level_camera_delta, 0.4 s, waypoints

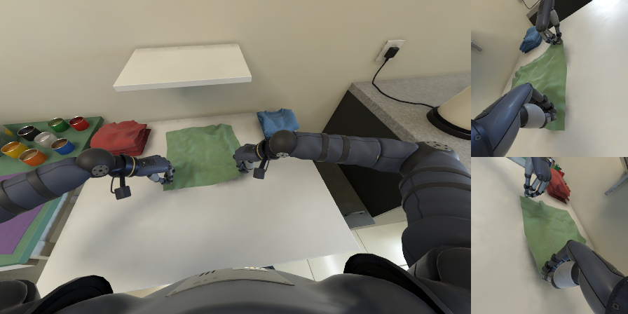R 29 506 319, 0 100 0, -86 0 51, 0, tips 14 38 125, 22 49 125, 4 49 125, -13 47 122, -28 49 110. L -247 509 273, 0 100 0, -78 0 -63, 0, tips 14 -42 125, 22 -52 126, 4 -50 125, -13 -51 122, -28 -53 110. Base. Camera 551, 0 80 60, 100 0 0

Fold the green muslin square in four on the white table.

R500500500t501512497i499494498m500497499r500501500l500500500 L505502499500511500530t501519499i500483500m500479501r500479500l500482500 B500500500
